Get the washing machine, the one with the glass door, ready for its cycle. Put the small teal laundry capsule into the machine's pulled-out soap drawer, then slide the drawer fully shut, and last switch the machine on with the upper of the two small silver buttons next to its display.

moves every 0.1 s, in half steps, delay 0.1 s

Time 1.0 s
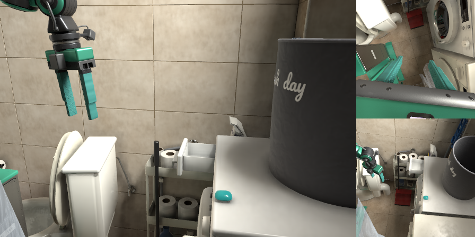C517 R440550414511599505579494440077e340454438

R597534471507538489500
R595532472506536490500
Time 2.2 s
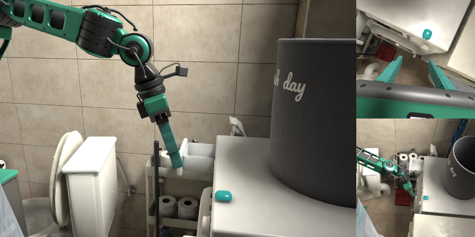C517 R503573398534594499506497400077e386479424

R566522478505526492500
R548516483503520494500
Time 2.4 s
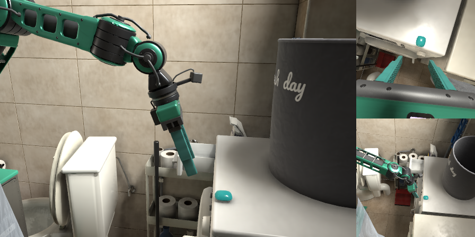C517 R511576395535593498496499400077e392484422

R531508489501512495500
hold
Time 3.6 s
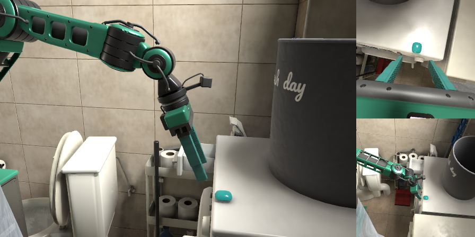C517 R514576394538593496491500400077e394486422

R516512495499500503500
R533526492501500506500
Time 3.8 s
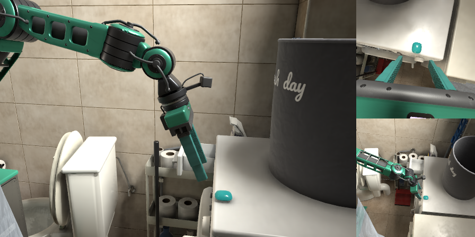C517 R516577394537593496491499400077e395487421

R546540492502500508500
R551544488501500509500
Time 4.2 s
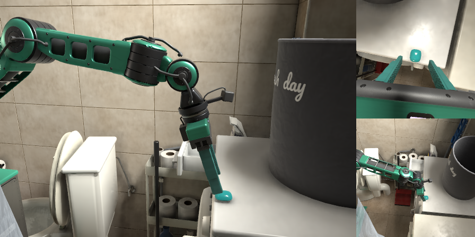C517 R526587393531595497491500400077e407503417

R522540494
R513534495
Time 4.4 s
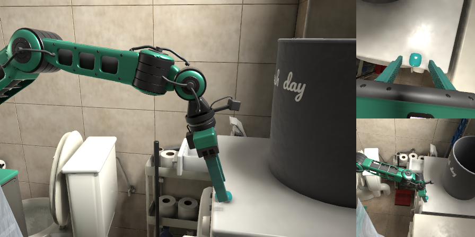C517 R528592392530595497491500400077e409508416

R506516499
hold
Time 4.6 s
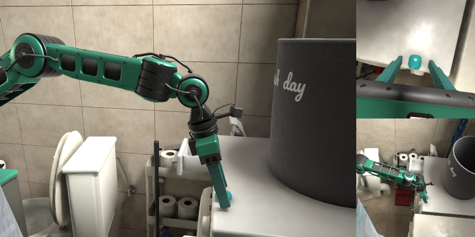C517 R529594392531595497491500400077e410509416

hold
hold
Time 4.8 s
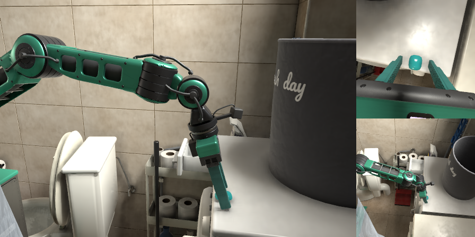C517 R529594392531595497491500400077e410509416

R501498497500500500460
R501498497500500500460
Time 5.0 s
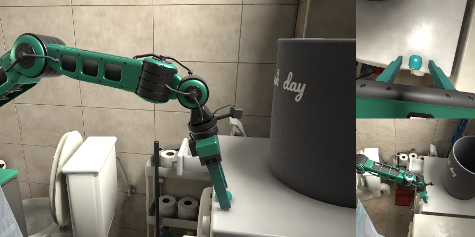C517 R529594392531595497491500400077e410509416

R499500498500500500460
hold
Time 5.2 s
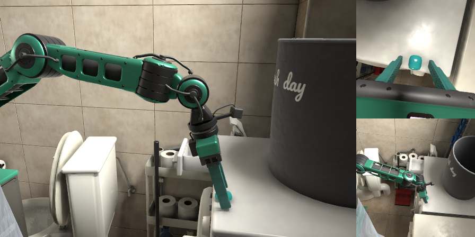C517 R529594392531595497491500400077e410509416

hold
R501500497500500500480
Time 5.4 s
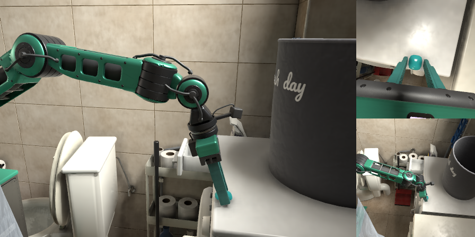C517 R529594392531595497491500400039e410509416

hold
hold
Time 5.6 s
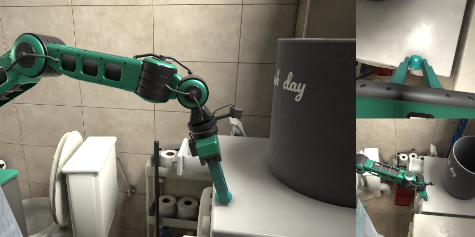C517 R529594392531595497491500400037e410509416

hold
hold
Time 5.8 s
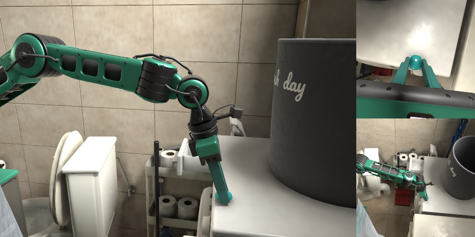C517 R529594392531595497491500400031e410509416

R499496498
R496480498
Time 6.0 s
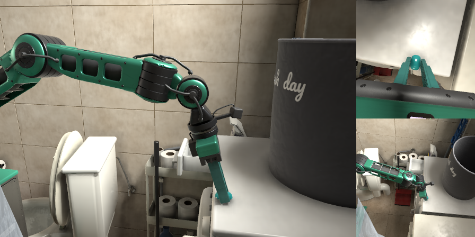C517 R529594392531595497491500400029e410509416

R493464500
R493458500500500500497
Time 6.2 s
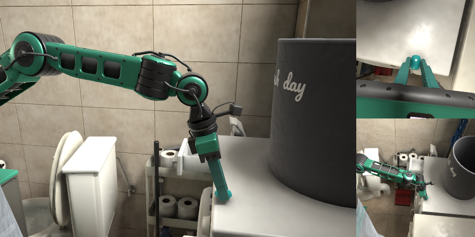C517 R528590392531595497491500400030e409507416

R495464499
R496480498501500502500
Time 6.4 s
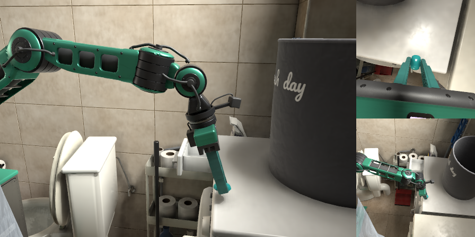C517 R527586392531595497491499400030e408505417

hold
hold
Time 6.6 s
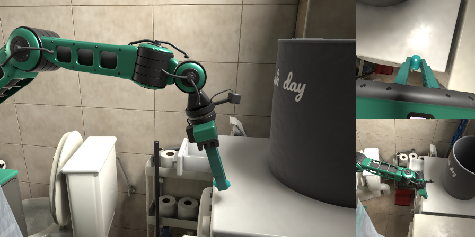C517 R527585392531595497491500400029e408505416

hold
hold
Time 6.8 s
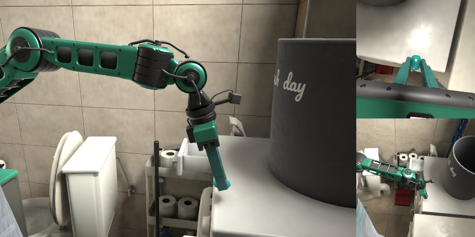C517 R527585392531595497491500400029e408505416

hold
R504498519
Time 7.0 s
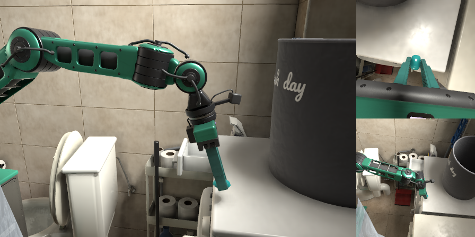C517 R527585392531595497491500400029e408505416

R507500540
R510500564500502500500
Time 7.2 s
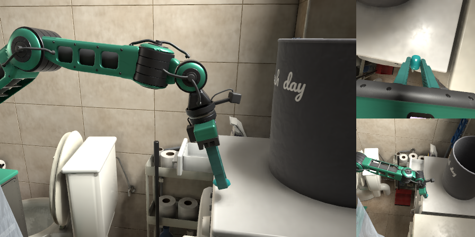C517 R528585397531595497491500400029e408505419

R512500576
R516500590500502500500
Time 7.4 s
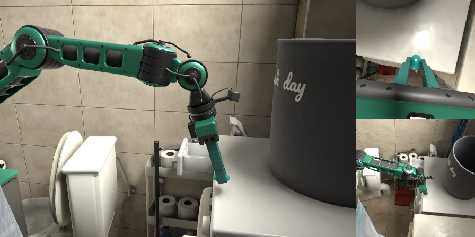C517 R529586406531595497490500400029e408504424

R517500597500502500500
R516500602500504500500
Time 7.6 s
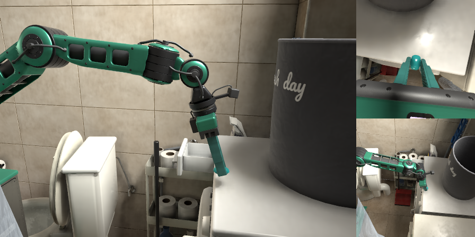C517 R531586417530595497489500401029e409503430

R517500599
R518500601
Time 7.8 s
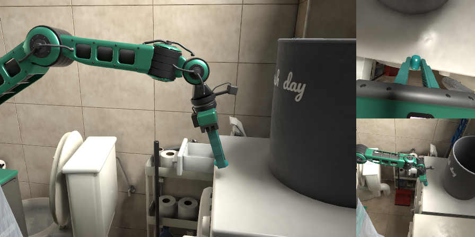C517 R532586428530595496488500401029e410504436

R517500599500502500500
R514500599
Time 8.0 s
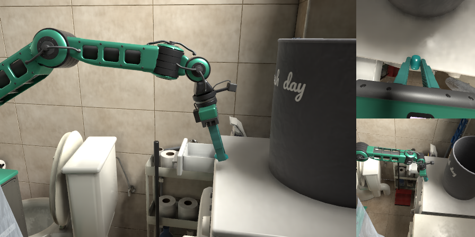C517 R534586439530595496487500401029e411505442

R515502600502502499500
R513502601502504499500
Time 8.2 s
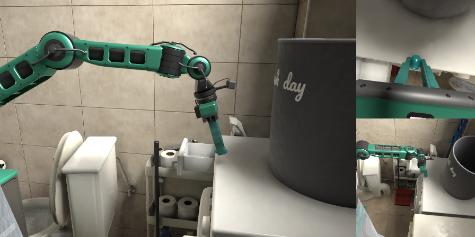C517 R536586451530595496486500401029e412507447

R508502600
R497502597499502498500
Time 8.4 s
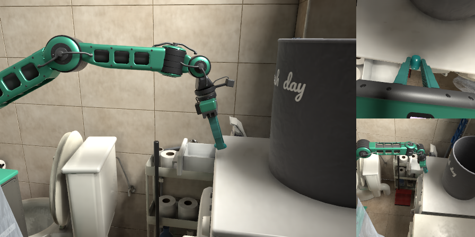C517 R537587462530595496485500401029e413510453

R484502595
R468502591
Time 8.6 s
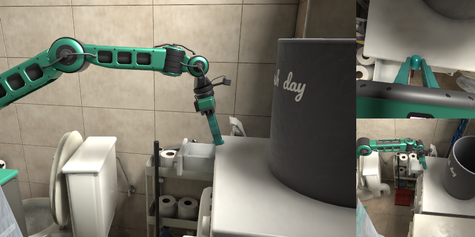C517 R535587473531595495485500401029e412509460

R453510578
R453522562
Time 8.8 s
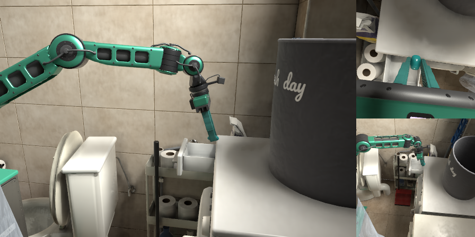C517 R530588482531595495485500401029e408504465

R464538542
R478556527501500502500
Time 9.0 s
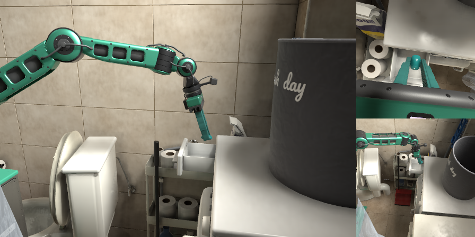C517 R526592487531595495484500401029e405502468

R491568512
R498576501
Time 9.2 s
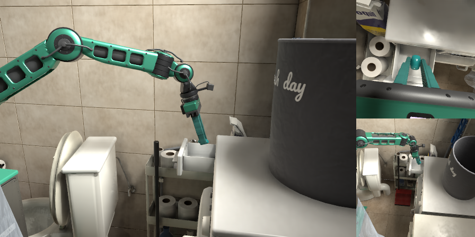C517 R525600489531595495484500401029e406504469

R502568499
R502558496
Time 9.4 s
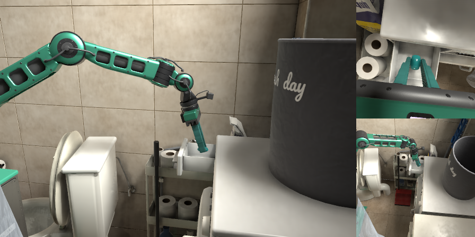C517 R525608489530595495485500401029e408507469

R502546496
R501536497
